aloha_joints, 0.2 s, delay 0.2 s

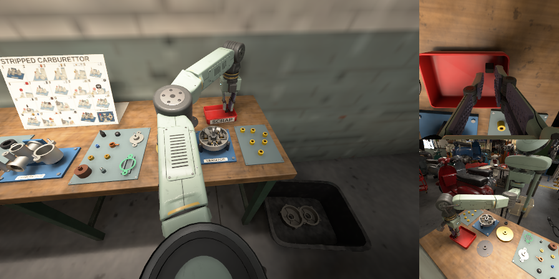R joints -15 103 91 55 79 96 -47, 867 -155 49, 0 0 -100, 10 -99 0, 18. Torso joints 552. Base. Head -5 46. Camera 236 -7 482, 69 -6 -72, -9 -100 0
[-0.254, 1.794, 1.594, 0.966, 1.377, 1.676, -0.820, 0.15, 0.552, 0.000, 0.000, 0.000, -0.091, 0.810]

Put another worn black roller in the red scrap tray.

[-0.362, 1.927, 1.522, 1.155, 1.328, 1.717, -1.012, 0.15, 0.552, 0.000, 0.000, 0.000, -0.092, 0.809]
